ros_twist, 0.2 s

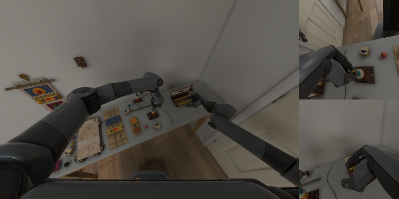R 549 -261 199, 26 68 -68, 95 -29 7, 21, tips 16 20 123, 26 72 125, 6 44 75, -13 40 66. L 565 -33 141, 17 22 -96, 56 78 28, 1, tips 17 -36 123, 24 -54 125, 6 -54 124, -13 -42 56. Base. Head 0 50. Camera 127 0 730, 64 0 -77, 0 -100 0

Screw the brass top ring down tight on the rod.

right_twist: {linear: {x: 0.000, y: 0.000, z: 0.000}, angular: {x: 0.00, y: 0.00, z: 0.00}}
right_gripper: {position: 0.021}
right_thumb: {thumb_x: 0.000, thumb_y: 0.000, thumb_z: 0.000}
right_index: {index_x: 0.000, index_y: 0.000, index_z: 0.000}
right_middle: {middle_x: 0.000, middle_y: 0.000, middle_z: 0.000}
right_ring: {ring_x: 0.000, ring_y: 0.000, ring_z: 0.000}
left_twist: {linear: {x: 0.004, y: 0.003, z: 0.002}, angular: {x: -0.01, y: 0.00, z: 0.22}}
left_gripper: {position: 0.002}
left_thumb: {thumb_x: -0.005, thumb_y: 0.030, thumb_z: 0.008}
left_index: {index_x: 0.000, index_y: -0.023, index_z: 0.005}
left_middle: {middle_x: 0.000, middle_y: -0.018, middle_z: 0.005}
left_ring: {ring_x: 0.000, ring_y: 0.000, ring_z: 0.000}
cmd_vel: {linear: {x: 0.000, y: 0.000}, angular: {z: 0.00}}
head: {pan: 0.00, tilt: 0.00}
